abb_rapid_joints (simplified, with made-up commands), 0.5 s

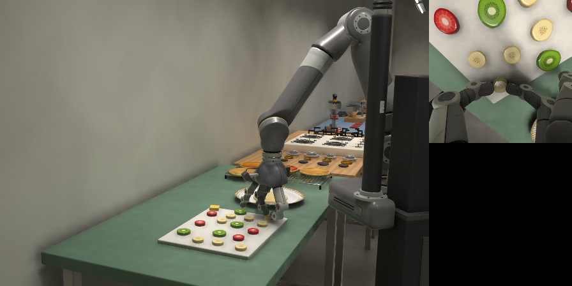R joints -47 14 31 133 -24 40 71, 155 366 23, 2 1 -100, 99 14 2, 21, tips 0 -24 158, 30 118 162, 0 20 160, -30 117 163. Torso joints 666. Base. Camera -1219 970 510, 94 -29 -17, -29 -96 1
MoveAbsJ [-47.3,14.0,30.8,133.4,-24.5,40.4,70.6], v10, fine, tool0;
g_MoveTo 21.0;
Set_thumb [0.0,-24.1,157.8];
Set_index [30.3,118.1,162.3];
Set_middle [0.0,20.2,160.3];
Set_ring [-30.3,117.4,162.6];
Set_torso [665.8];
Set_base [0.0,0.0,0.0];

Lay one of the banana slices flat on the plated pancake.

MoveAbsJ [-42.9,9.7,30.8,133.0,-22.1,44.6,62.6], v100, fine, tool0;
g_MoveTo 18.2;
Set_thumb [0.0,-23.2,157.3];
Set_index [30.3,118.9,161.5];
Set_middle [0.0,18.4,159.6];
Set_ring [-30.3,118.3,162.0];
